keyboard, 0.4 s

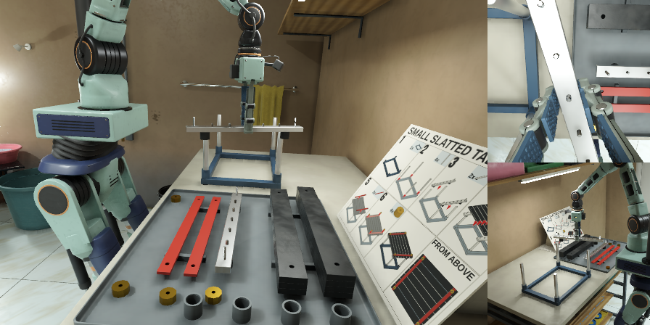R 15 138 858, 1 100 0, 24 0 -97, 27. Base. Camera 362, 1 28 96, 100 -5 0

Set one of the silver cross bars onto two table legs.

> a5 r19 w73 e14 x11
